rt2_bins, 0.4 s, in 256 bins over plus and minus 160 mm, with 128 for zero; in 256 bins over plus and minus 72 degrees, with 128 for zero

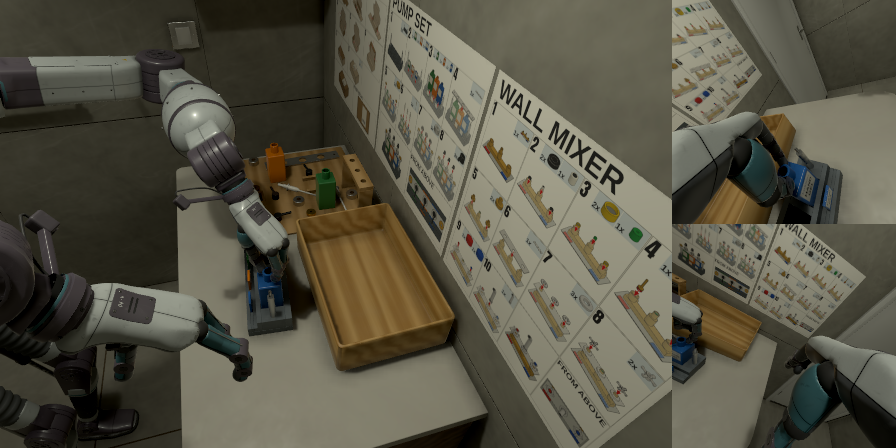R 613 -354 1210, 1 0 -100, 100 0 1, 119, tips 21 -14 152, 30 130 154, 6 130 154. L 704 -51 1026, 2 -1 -100, -75 66 -2, 6, tips 21 -40 153, 24 -77 154, 9 -56 78. Camera 765 -637 1711, 10 72 -69, 99 -11 2

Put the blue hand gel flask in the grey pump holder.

0 128 128 128 128 128 128 0 128 128 128 128 128 128 128 128 128 128 128 127 128 128 128 233 126 146 133 126 110 134 128 128 128
